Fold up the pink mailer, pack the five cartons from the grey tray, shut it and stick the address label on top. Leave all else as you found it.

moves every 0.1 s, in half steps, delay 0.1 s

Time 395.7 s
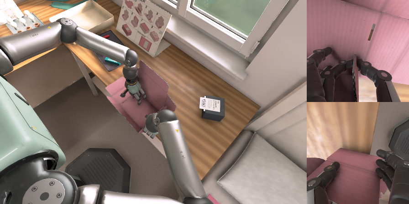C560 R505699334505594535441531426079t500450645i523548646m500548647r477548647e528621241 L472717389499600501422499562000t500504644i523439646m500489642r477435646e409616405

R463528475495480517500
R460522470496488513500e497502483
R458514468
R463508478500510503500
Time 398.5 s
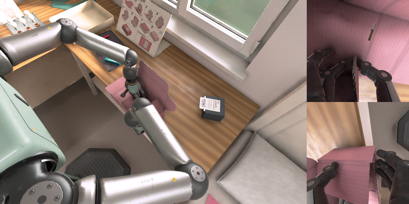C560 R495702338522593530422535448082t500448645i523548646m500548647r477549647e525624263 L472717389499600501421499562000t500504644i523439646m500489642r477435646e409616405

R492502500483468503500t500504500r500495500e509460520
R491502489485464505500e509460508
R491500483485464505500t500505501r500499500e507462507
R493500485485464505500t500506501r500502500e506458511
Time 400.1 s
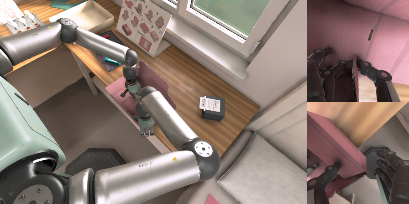C560 R494703336503600508510508401077t500453645i523548646m500548647r477547647e528605273 L472717389499600501421499562000t500504643i523439646m500489642r477435646e409616405

R509518505493464499500t500499500
R511518505493462499500
R511520505493462496500t500498500
R513524507494464494500t500498500
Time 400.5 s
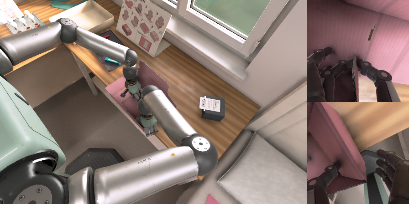C560 R496705337503600506533505406078t500453645i523548646m500548647r477547647e527604276 L472717389499600501421499562000t500504643i523439646m500489642r477435646e409616405

R513526507493466493500
R513530510490470493500t500499500
R513532510490476493500
R507522507493486496500
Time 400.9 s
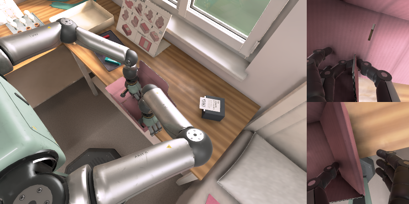C560 R499711339507600501557497418080t500450645i523548646m500548647r477547647e525605281 L472717389499600501421499562000t500504643i523439646m500489642r477435646e409616405

R504510501497494497500
hold
hold
Rt500501500i500495500m500494500r500495500
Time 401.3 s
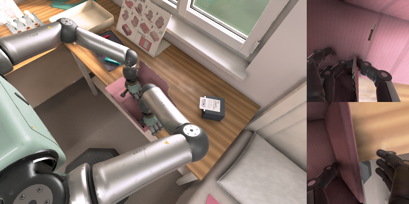C560 R500713340508600500561495421081t500450645i523548646m500548647r477547647e524606284 L472717389499600501421499562000t500504643i523439646m500489642r477435646e409616405

Ri500485500m500484500r500485500
Ri500486501r500485500
Rt500513500i500482498m500482498r500482498
Rt500523500i500483497m500483497r500483497
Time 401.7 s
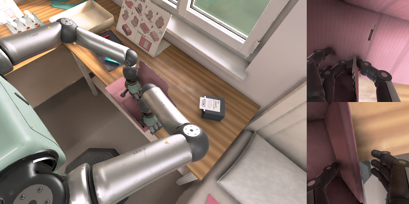C560 R500713340509600500561495421067t500450645i523535647m500534647r477534647e524606284 L472717389499600501421499562000t500504643i523438646m500489642r477435646e409616405

Ri500483497m500484497r500484497
Ri500486497m500486497r500486497
Ri500487497m500487497r500487497
Ri500487497m500488497r500487497
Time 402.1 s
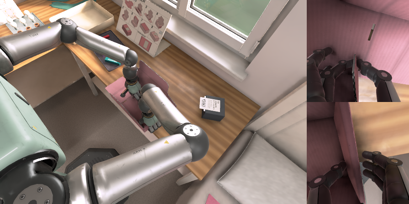C560 R500713340509600500561495421031t500467646i523516643m500516643r477515643e524606284 L472717389499600501421499562000t500504643i523438646m500489642r477435646e409616405

Ri500488497m500488497r500488497
Ri500488497m500488497r500487496
Ri500488496m500488496r500486494
R499502504501500501500t500507498i500509505m500508504r500507504
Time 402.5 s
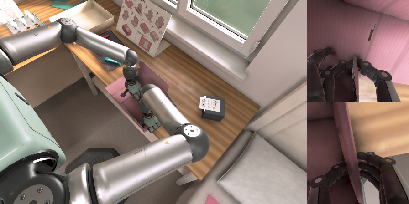C560 R500713339509600499561494421022t500467646i523505641m500506642r477508642e524606284 L472717389499600501421499562000t500504643i523439646m500489642r477435646e409616405

R500504503507500507500t500521494i500506503m500504503r500503502
R501506499516502512500t500532488i500499500m500498500r500496499
R505506491520502517500t500530488i500491496m500490496r500487494e524500432
R510504487522500518500t500528488i500488495m500486494r500482492e522500425
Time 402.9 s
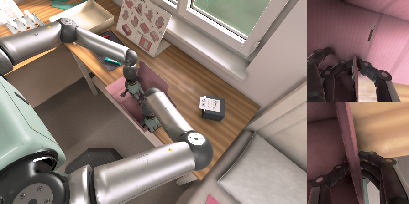C560 R500714340502600508560505420018t500475644i523509644m500511645r477512645e526607279 L472717389499600501421499562000t500503643i523438646m500489642r477435646e409616405

R510500490519500518500t500526489i500489496m500487495r500483493e517510428
R507498493517500517500t500523490m500489496r500485494e514510428
R504496496514500514500i500493498r500485494e509506445
R504496496512502511500m500490496
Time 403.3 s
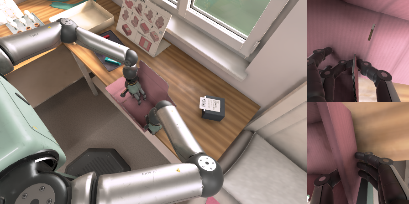C560 R501714338491597520559522423004t500482642i523502642m500504643r477506643e530608264 L472717389499600501421499562000t500504643i523438646m500489642r477435646e409616405

R503496497507502507500t500523490r500485493
Ri500494498r500485493
R500498500493500493500
R499500501484500485500
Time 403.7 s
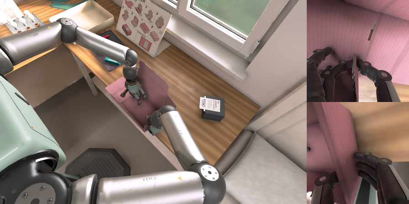C560 R501714338488596524558526423004t500481644i523501642m500503643r477505643e530609259 L472717389499600501421499562000t500504643i523438646m500489642r477435646e409616405

R500502503481502482500
R500504503478502482500t500525488i500493497m500490496r500483492
R499504501478500482500
R500506500480500483500
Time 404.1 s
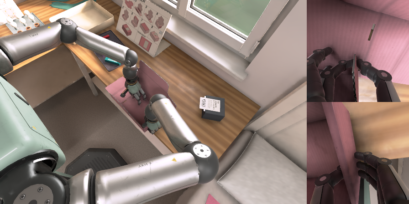C560 R501714338501600510560507421004t500482643i523501643m500503643r477505644e528607272 L472717389499600501421499562000t500504643i523438646m500489642r477435646e409616405

R503508500487502488500
R501508499494502494500t500523490m500489495r500482490
R503508497
hold
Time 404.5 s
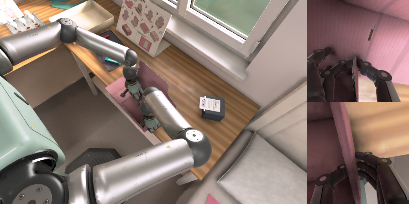C560 R501714339508600503561498421003t500482643i523502643m500503644r477505644e525606281 L472717389499600501421499562000t500504643i523438646m500489643r477435646e409616405

R501502501500500500500
hold
R501502501i500491496r500481489
hold
R501500501500500500500
hold
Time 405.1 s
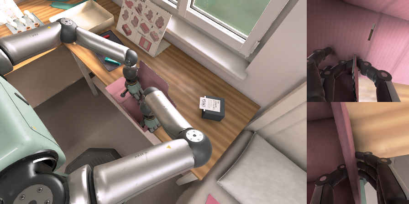C560 R501714339508600503561498421004t500482643i523502644m500503644r477505644e525606281 L472717389499600501421499562000t500504643i523438646m500489643r477435646e409616405

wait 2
Rt500521491
Rt500510496i500496498m500494497r500490495
Rt500500499i500500501m500500501r500500501
Rt500499500i500501500m500501500r500501500
hold
Rt500500499i500501499m500501499r500501499
Rt500499500i500502500m500502500r500501500
